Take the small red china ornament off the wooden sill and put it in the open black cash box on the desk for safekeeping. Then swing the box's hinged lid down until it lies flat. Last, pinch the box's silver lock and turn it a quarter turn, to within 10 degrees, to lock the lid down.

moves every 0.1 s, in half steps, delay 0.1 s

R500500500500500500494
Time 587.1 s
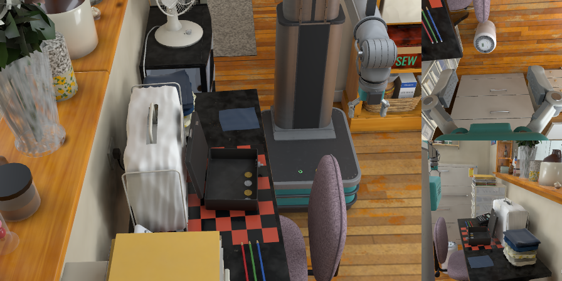C543 R588739520500600501600500499070e589691544

R471500504496506501500
R428500512491516505489
R397498518489522507500
R390498521487522506492
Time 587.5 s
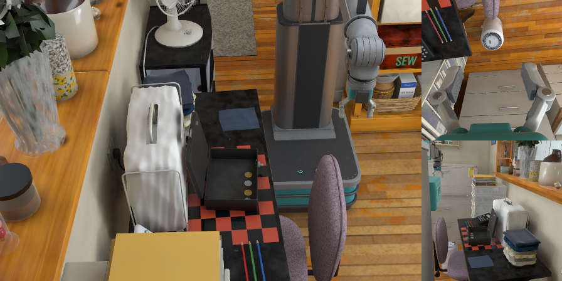C543 R578739521498600497600502491058e583691546

R392498524487522506500
R394496526487522506500
R393496528487522508500
R395496532489522509500
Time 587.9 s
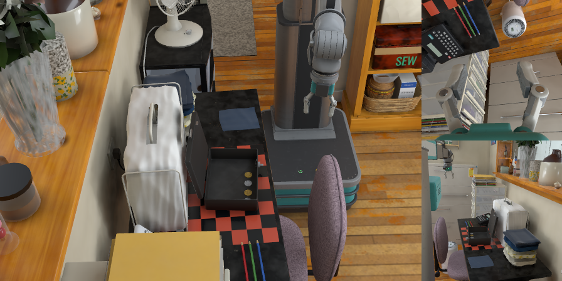C543 R555739526492599488597505475052e565691555

R396494534489520509500
R396494536487520508500
R396494538487522508500
R397492543489522509500
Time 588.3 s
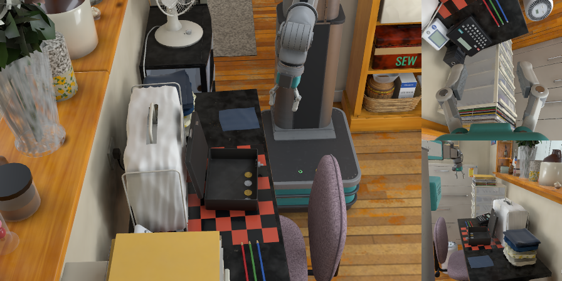C543 R532738534484597481591507459052e548691565

R399492545489520509500
R403490547487520508500
R402492549487522508500
R402490551489522509500
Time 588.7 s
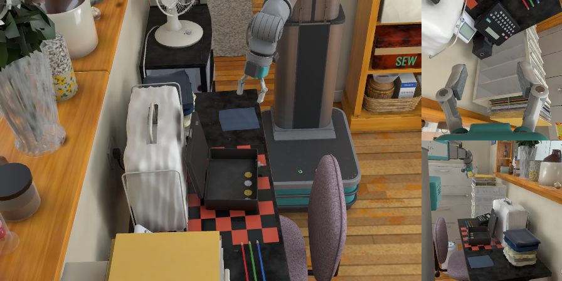C543 R510736544475594475583508445052e533690577

R404490554488520511500
R406488556488518511500
R409488558489520509500
R409488560489520509500
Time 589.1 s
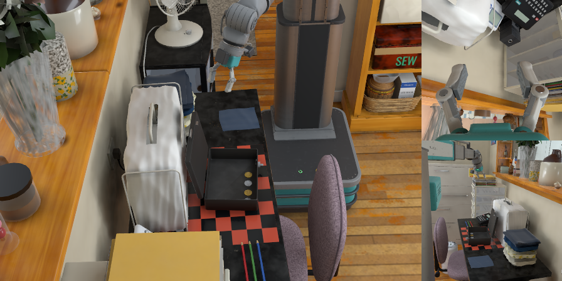C543 R490734555465589472573507432052e519691589

R409488562488520511500
R410486564488518511500
R412486565488518511500
R414486567488518511500
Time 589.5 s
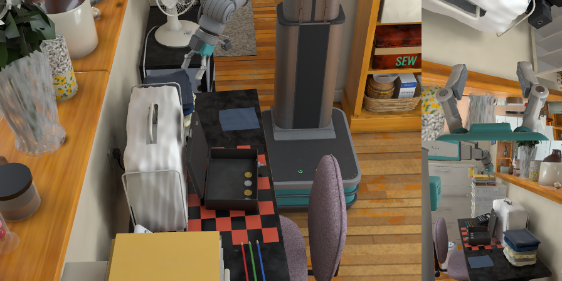C543 R470732569455584470562506422052e507690602

R416486567488518511500
R416486569490518511500
R416486569490518511500
R416486569490516511500
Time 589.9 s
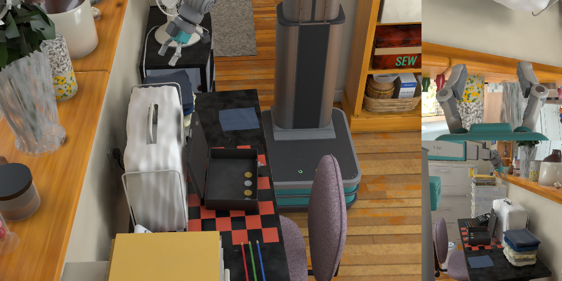C543 R451729584445578470551503414052e495690616

R416484569490516511500
R414484567490516511500
R415486559493514509500
R421490548495512507500
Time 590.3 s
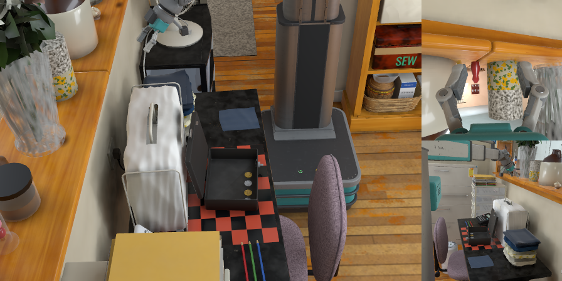C543 R433726598436572472541500409052e483690628

R446494529497508506500
R476496513
hold
hold
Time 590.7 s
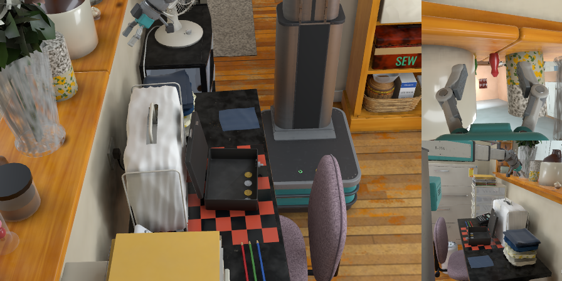C543 R423725604433569473536500407052e474691633

hold
R500506500
R502518498e500518498
R500534498e500532498
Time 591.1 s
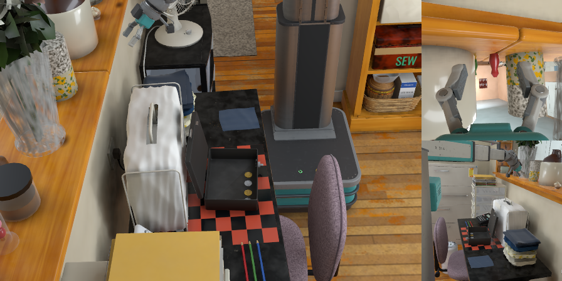C543 R424726604433569474536500407052e474692633

R500544500e498542500
R500544500e500544500
R500532500e500532500
hold
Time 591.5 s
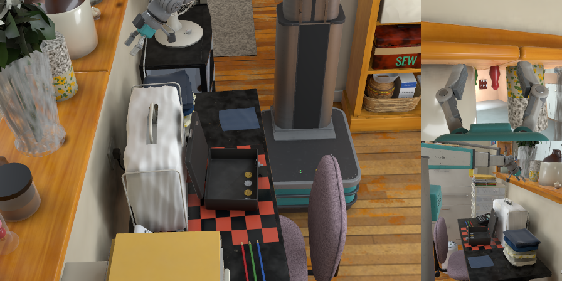C543 R424734604433569474536500407052e474699633

hold
R497498495500502500490
R470498472500514502500
R439496443499526504500
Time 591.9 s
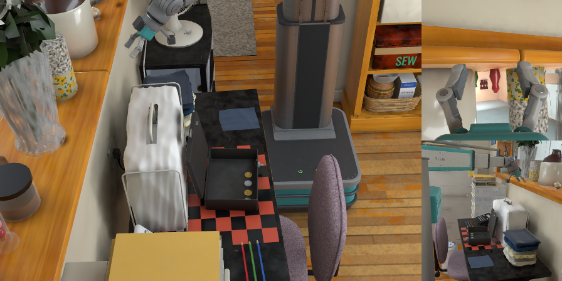C543 R423735603432569475535500406050e474701632

R418496432499528504500
R411496441499522504500
R406494463499512504500
R408496479
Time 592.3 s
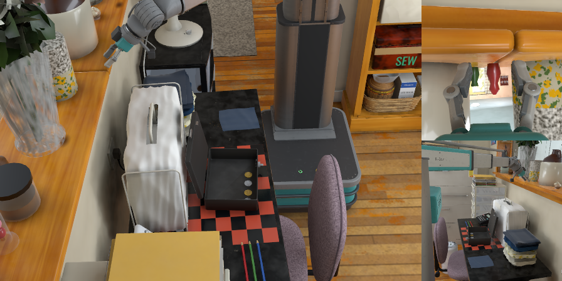C543 R405734590427567487517500402042e461701614

R441500490
R480500497500500500500
hold
hold
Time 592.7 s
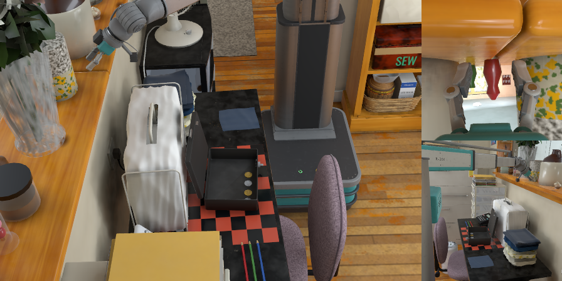C543 R395734588427567488516500401042e448701610

R472498496
R447498491500500502500
R435500489
R441500490
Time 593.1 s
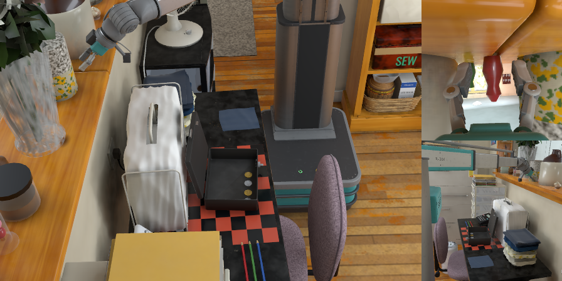C543 R387733587426566488516500401042e443701609

R453498492
R466498495
R482500500
hold
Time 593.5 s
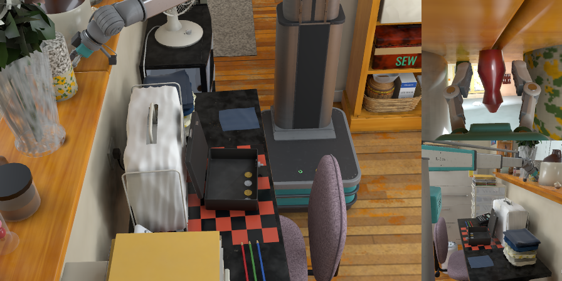C543 R378733585426566488516500401042e433701607

R500498500
R500500500500500500482
R500500500
hold
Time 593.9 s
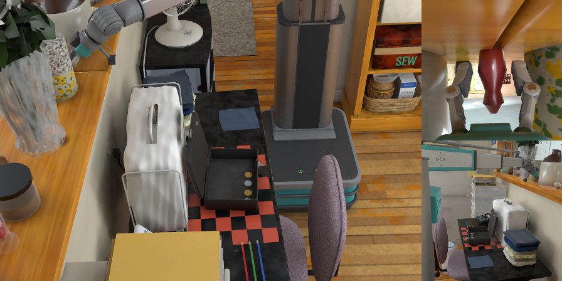C543 R378734585426567488516500401039e432701607

hold
hold
hold
hold
R500500500500500500490
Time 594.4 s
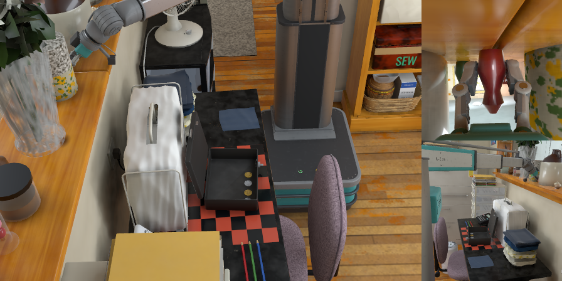C543 R378733585426566488516500401028e432701607

hold
hold
R502498500500500502500
R508486501496500512500
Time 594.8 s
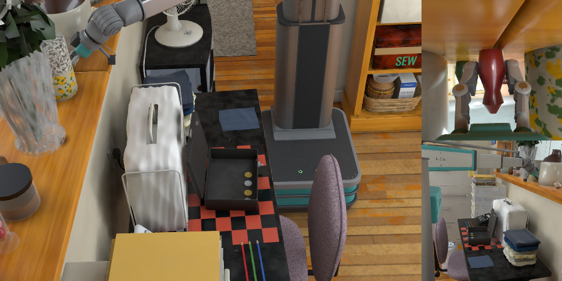C543 R378733585426566488516500401028e433701607

R520472503495500520500
R545470508497500522500
R569474511498500518500
R585482512498500512500
